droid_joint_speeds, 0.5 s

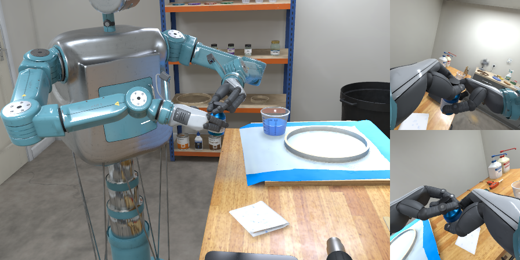R joints 77 32 -78 103 40 -34 114, 539 54 276, 2 90 -43, 100 -3 -2, 17, tips 15 22 124, 17 61 125, 6 47 62. L joints 67 44 -62 111 48 -32 93, 538 34 314, 11 -89 -44, -98 -3 -18, 0, tips 26 -40 122, 18 -53 122, 6 -46 69. Torso joints 396. Camera 1312 -589 660, -75 54 -37, 60 80 -4

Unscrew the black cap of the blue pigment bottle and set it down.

[-0.18, -0.17, 0.15, 0.24, -0.71, -0.77, 0.53, 0.98, -0.002, -0.002, 0.000, 0.000, -0.002, -0.002, 0.000, 0.000, 0.000, -0.17, -0.23, 0.18, 0.27, -0.75, -0.79, 0.60, 1.00, 0.000, 0.000, 0.000, 0.000, 0.000, 0.000, 0.000, 0.000, 0.000, -0.002]
